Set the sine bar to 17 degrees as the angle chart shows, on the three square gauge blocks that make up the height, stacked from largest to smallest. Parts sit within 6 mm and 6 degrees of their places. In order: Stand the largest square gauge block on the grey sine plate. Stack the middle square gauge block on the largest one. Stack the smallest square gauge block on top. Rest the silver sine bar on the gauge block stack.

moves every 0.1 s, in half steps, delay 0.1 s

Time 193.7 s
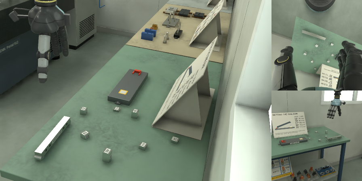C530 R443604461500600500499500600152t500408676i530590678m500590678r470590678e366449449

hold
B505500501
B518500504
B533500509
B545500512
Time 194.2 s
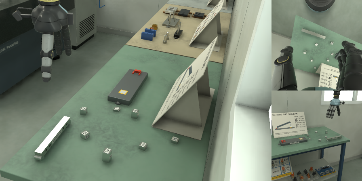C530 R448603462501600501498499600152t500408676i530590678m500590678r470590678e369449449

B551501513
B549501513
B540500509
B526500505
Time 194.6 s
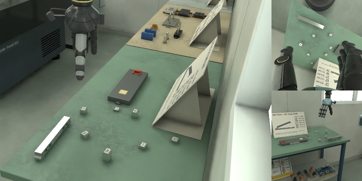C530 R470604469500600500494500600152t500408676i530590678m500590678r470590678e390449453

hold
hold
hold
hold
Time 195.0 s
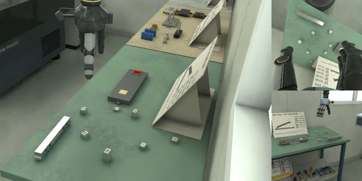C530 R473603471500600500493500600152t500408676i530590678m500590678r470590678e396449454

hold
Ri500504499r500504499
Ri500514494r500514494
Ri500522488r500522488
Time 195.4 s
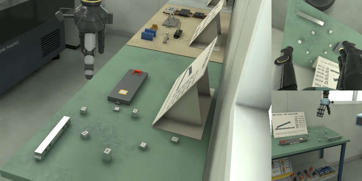C530 R473604470500600500493500600152t500408676i530593677m500590678r470593677e396449454

Ri500520488r500520488
Ri500516489r500516489
Ri500513490r500513490
Ri500510492r500510492
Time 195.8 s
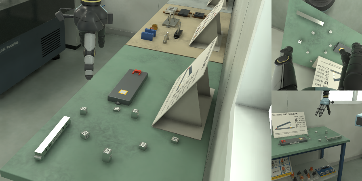C530 R473604470500600500493500600152t500407676i530617664m500590678r470617664e396449454

hold
Rt500501500
R504504504t500504500m500496500
R510512507t500507500m500493500
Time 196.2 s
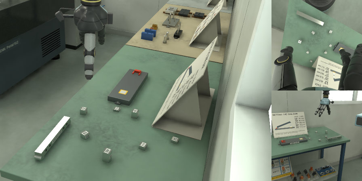C530 R473604470500600500493500600152t500408676i530624657m500590678r470624657e396449454

R517520511500502500500t500510500m500490500
R521526515500506500500t500510500m500490500
R529532519500508500500t500509499m500490499
R533540522500510500500t500508499m500490499
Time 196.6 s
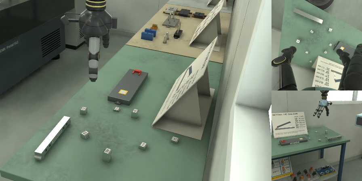C530 R477608473500600501496499600134t500420676i530624657m500577679r470624657e401452455

R535544524500510500500t500506500m500490500
R535542524500510498500t500506500m500490500
R537542524500510498500t500507500m500489500
R535544526500510498500t500508500m500489500
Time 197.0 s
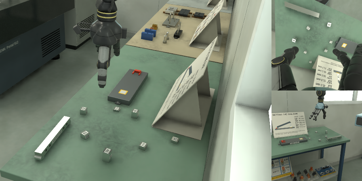C530 R485618478500600500504500600114t500427676i530624657m500564678r470624657e411459459

R537544524500512500500t500508500m500489500
R537542524500512500500t500508500m500489500
R535542524500510498500t500509500m500489500
R535544526500510498500t500509500m500489500
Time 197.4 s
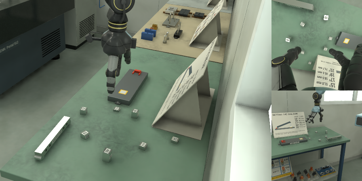C530 R493627484499600500513500599091t500436676i530624657m500551678r470624657e420468463

R535542524500510498500t500509499m500488500
R537542524500510498500t500509500m500495500
R535542524500510498500t500509500m500495500
R535544526500512498500t500510500m500497500
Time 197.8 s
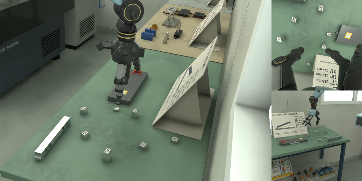C530 R501637489499600500521500598070t500446676i530624657m500540678r470624657e428478468

R535544524500512498500t500511500
R535542524500510500500t500507500
R533538522500508500500t500508499i500498501m500485497r500498501
R529536521500506498500t500501500i500500499m500499500r500500499
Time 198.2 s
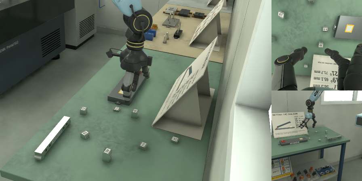C530 R509646494499600500529500596057t500457676i530624657m500537678r470624657e435488473

R523528517500504498500t500503500
R519520513t500503500i500503497r500503497
R512514507t500503500i500503497r500503497
Ri500503497r500503497
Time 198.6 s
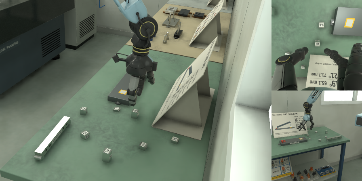C530 R514652498499600500531500595052t500460676i530619662m500535678r470619662e439496476

Ri500506495m500501500r500503497
R500500500r500503497
Ri500505496
Ri500503497
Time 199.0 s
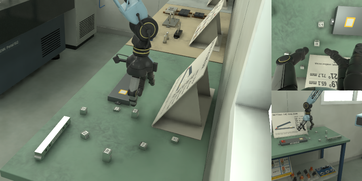C530 R514652498500600500531500595052t500461676i530623659m500536678r470616664e440497477

hold
Rr500506495
hold
hold
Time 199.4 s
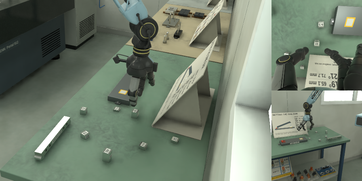C530 R514652498500600500531500595052t500461676i530625657m500536678r470617664e440497477

R500518498t500502500m500498500r500507494
R502538498500498500500t500501500m500499500
R502556498500496500500t500508499i500497502m500488498r500504497
R502560500t500501500i500500501m500499500r500502498
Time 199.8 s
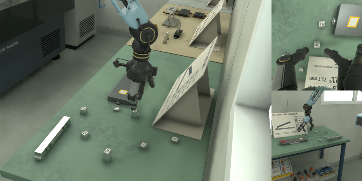C530 R515658498500600500530500595050t500462676i530625657m500535678r470623659e441500477

R498556500500498500500t500501500m500499500
R500544500t500511497i500498502m500485496r500498501
R500526500t500501500i500501499m500500501r500501499
R498510500t500504499i500500501m500495499r500501500
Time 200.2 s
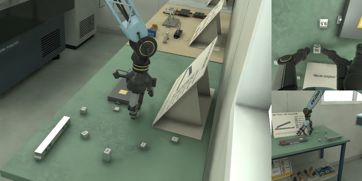C530 R515668498499600500529500596039t500467675i530623658m500528677r470623658e445509477

R500500500t500496501i500502498m500508502r500502498
Rt500497501i500501499
Rr500501499
Rr500505496
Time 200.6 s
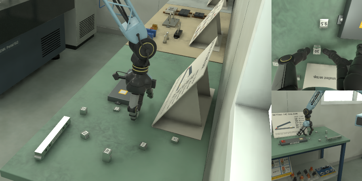C530 R515670498500600500529500596040t500467675i530624657m500530678r470620661e445510477

R498500500r500505496
hold
R500500500
hold
Rt500501500m500499500r500501499
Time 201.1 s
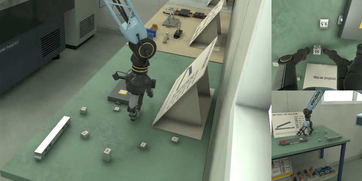C530 R514670498500600500529500596042t500466676i530624657m500531678r470624658e445510477

Rt500505500m500495500
Rt500508500m500492500
Rt500510500m500489500
Rt500505500m500497500
Rt500507498i500497502m500489496r500500499
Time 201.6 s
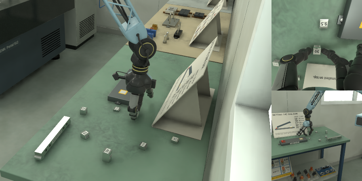C530 R514670498500600500529500596027t500473676i530624657m500524678r470623659e445510477

Rt500517494i500494505m500474489r500497502
Rt500526488i500493506m500461479r500494505
R500498500t500528487i500492506m500460478r500494505
R500488500i500492506r500495504
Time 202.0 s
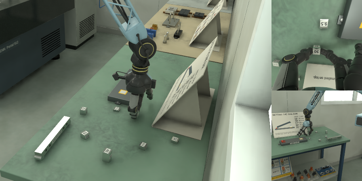C530 R514670498500600500529500596018t500478675i530619661m500518676r470616664e445510477

R500474500i500492505r500496503
R500458500i500492505r500496503
R498448498i500492505
R500448498i500492504r500498501
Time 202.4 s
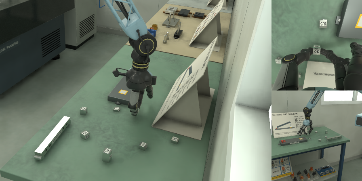C530 R514665498500600500529500596017t500478674i530609668m500519676r470610669e444506477

R500456500i500493504
R500474500i500494504r500499500
Ri500495503r500496502
Ri500494503r500494503
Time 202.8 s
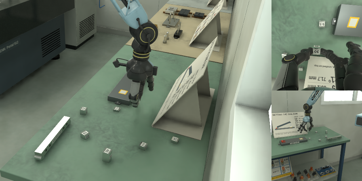C530 R514656498500600500529500596017t500478674i530601673m500519676r470608670e441499476

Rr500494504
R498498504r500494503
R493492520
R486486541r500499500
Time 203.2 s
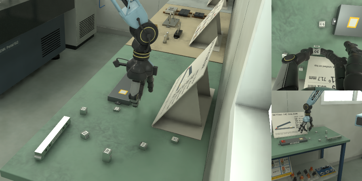C530 R514656498500600500529500596017t500478674i530596676m500519676r470601674e441499476

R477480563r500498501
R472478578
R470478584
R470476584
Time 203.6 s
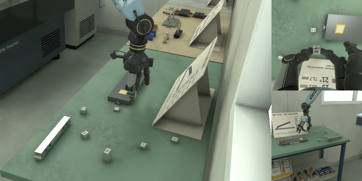C530 R510652510500600500529500596017t500478674i530595676m500519676r470598675e438496484

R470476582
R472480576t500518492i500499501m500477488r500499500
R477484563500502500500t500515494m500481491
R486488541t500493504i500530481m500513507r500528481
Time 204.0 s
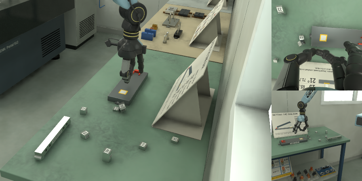C530 R504648528500600500529500596000t500487671i530595676m500504671r470596676e434492494

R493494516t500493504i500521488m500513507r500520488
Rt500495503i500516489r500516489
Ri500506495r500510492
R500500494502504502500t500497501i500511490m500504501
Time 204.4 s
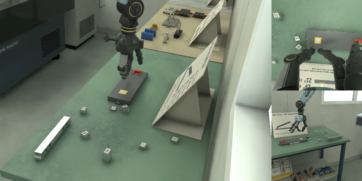C530 R502646533500600500530500595010t500482675i530615665m500515678r470617663e433491498

R503504480513514511500t500494500i500510491m500507500
R506510462521524519500t500490500i500505496m500509500
R508512452525530523500t500489500m500510500
R506512454527532525500i500504497
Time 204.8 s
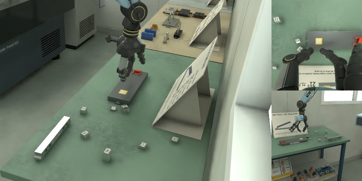C530 R502647530493599508539496592023t500476676i530622660m500522678r470625657e436493489

R504512458527532525500i500502498
R506514456527530523500
R506516456527530523500
R506518456527530525500i500502498
